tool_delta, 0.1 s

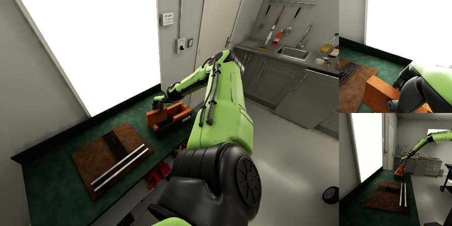R -80 576 594, -25 95 -17, -61 -2 79, 19, tips 17 29 124, 21 64 126, 4 62 125, -13 60 122. Base. Head -60 45. Camera 827, 0 70 71, 100 0 0

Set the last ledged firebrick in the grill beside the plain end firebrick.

R464501477501501493485t499530488i500487496m501492496r501495498 B500500500
